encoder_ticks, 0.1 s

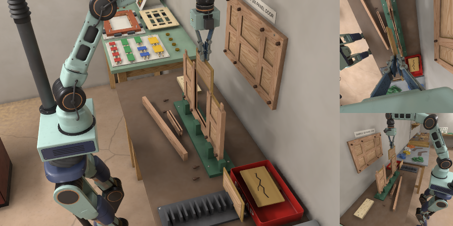R joints -14 25 -20 65 7 91 -98, 559 6 1257, 0 -2 -100, 100 7 0, 5. Torso joints 409. Base. Camera 199 -1180 1953, 14 77 -62, 98 -21 -5
1892,2336,1825,2783,2126,3087,936,5,409,0,0,2048

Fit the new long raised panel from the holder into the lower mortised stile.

1856,2363,1844,2724,2129,3118,997,0,409,0,0,2048
